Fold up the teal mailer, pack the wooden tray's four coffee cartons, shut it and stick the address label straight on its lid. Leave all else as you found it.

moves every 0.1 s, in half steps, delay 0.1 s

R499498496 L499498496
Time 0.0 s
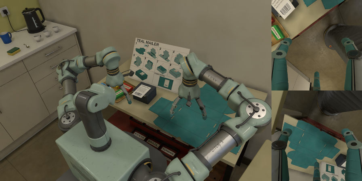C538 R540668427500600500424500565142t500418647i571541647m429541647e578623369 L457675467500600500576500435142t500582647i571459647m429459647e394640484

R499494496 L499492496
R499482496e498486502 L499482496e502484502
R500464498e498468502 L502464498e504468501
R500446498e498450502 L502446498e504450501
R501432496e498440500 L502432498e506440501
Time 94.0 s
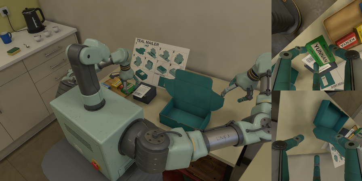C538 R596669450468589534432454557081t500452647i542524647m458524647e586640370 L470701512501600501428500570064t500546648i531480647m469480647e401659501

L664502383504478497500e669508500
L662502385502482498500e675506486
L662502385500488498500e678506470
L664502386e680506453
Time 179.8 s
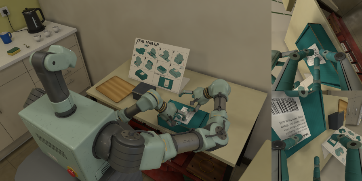C538 R551701477448570549498442582090t500447646i546527646m454527646e555664383 L535705446560578515448553433017t500516646i514492646m485491647e440696439

Rt500491501
hold
R497506496 L492496502504504499500
R497488496t500492500 L463488518520520498500
R494470493 L426478536540538498500e425508573
R483468477 L391470555553554497500
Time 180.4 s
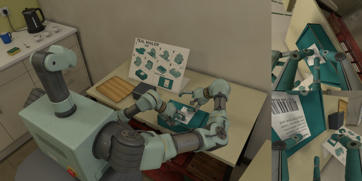C538 R551701477448571549498442582090t500447647i546527646m454527646e555663383 L534704446561578515446555436017t500516646i514492646m485491647e439697440

R472474463t500500499 L377462566553560499500
R472496463t500505499 L379460578539558500500
R483512475t500506500 L392456590523552503500
R494524491500500500500 L406458609511546504500
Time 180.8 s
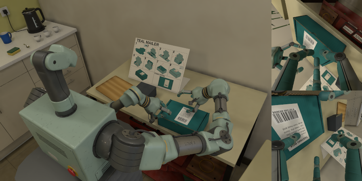C538 R548698473449571549498442581094t500442646i546527646m454527646e557664377 L516699456567572517433569472017t500517646i514492646m485491647e420696458

R498526498 L418456625505544505500
R498502500t500501500 L427458633503540504500e410430586
R493474495 L435458632502536502500e430434567
R483466475 L446462613502530502500e451446549
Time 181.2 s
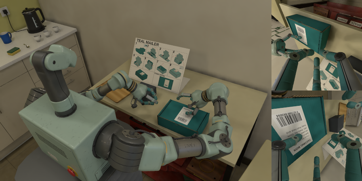C538 R548701472449571549498442582091t500447647i546527646m454527646e557666376 L502693475568574503427568495017t500517646i514492646m485491647e402686476

R470474455 L458468592502524502500
R473498457 L473478557502516502500
R482516471
R494526491
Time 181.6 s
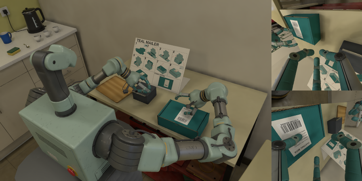C538 R544698467449571549497442582091t500447647i546527646m454527646e559666370 L495688492567574494426567506017t500517646i514492646m485491647e395678483

R497526496
R498500500
R495472495
R483464477
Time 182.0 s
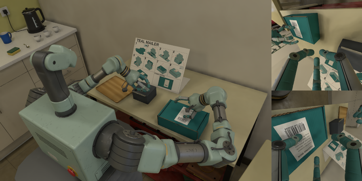C538 R544701466449571549498442582090t500447647i546527646m454527646e558668368 L495688493566574493426567507017t500517646i514492646m485491647e395677484

R471476457
R473498457
R482516473
R494526489
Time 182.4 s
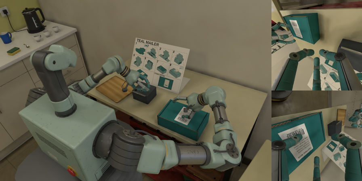C538 R540698461449571549498442581090t500447647i546527646m454527646e560667363 L495688493567574493426567508017t500517646i514492646m485491647e395677484

R498530498
R498524500
hold
hold
